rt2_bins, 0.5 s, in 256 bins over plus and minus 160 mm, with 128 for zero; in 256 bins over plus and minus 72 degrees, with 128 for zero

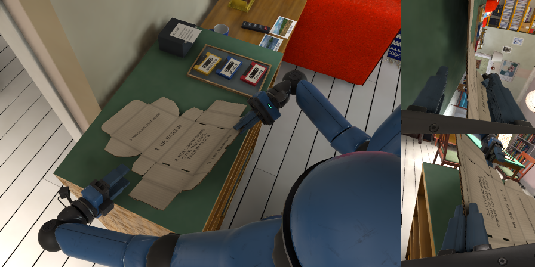R 405 -90 106, 13 96 -25, 83 3 56, 6. L 542 251 84, 15 -96 -24, 1 -24 97, 55. Base. Camera 134 350 903, 37 -37 -85, -71 -70 0

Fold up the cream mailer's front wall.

0 130 126 130 129 129 130 255 128 127 128 128 128 128 105 128 128 128
